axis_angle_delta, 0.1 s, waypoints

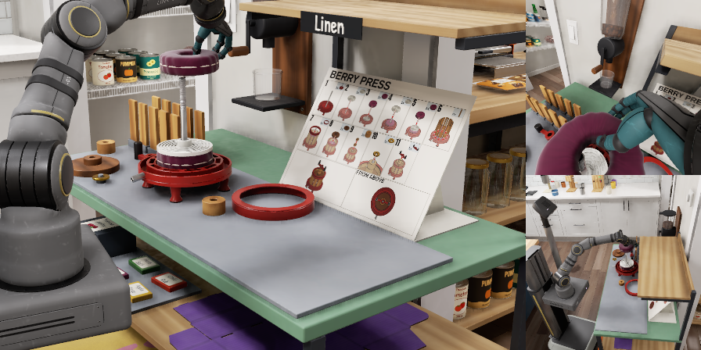R 497 420 312, -23 51 -83, 95 29 -9, 35, tips 12 15 105, 18 61 105, 3 64 105. Base. Camera -82 -1136 558, 40 87 -30, 91 -42 0

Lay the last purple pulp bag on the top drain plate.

position: -0.6 2.3 -0.4; rotation: 0.53 -0.17 0.83 0.5; gripper: 2.0; thumb: 0.4 2.6 -0.7; index: -0.1 -1.6 -0.4; middle: 0.0 -1.0 -0.2
